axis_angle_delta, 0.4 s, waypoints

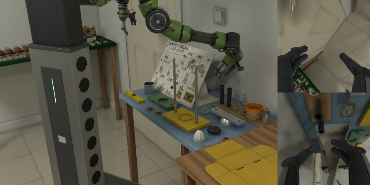R 455 -517 172, 23 48 -85, -90 44 0, 35, tips 0 -27 146, 12 25 147, -12 25 147. L 727 220 311, 48 0 -88, -88 0 -48, 79, tips 0 49 146, 12 -47 147, -12 -47 147. Base. Camera -1086 -1071 732, 76 53 -37, 55 -83 -7

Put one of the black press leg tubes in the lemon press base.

right position: 0.5 0.1 -2.7; rotation: 0.11 -0.10 -0.99 22.8; gripper: 3.6; thumb: 0.0 0.0 0.0; index: 0.0 0.1 0.1; middle: 0.0 0.1 0.1
left position: 0.0 0.0 0.0; rotation: -0.71 -0.71 -0.03 0.1; gripper: 4.5; thumb: 0.0 -1.9 0.0; index: 0.0 1.8 0.0; middle: 0.0 1.8 0.0
base: 0.0 0.0 0.0
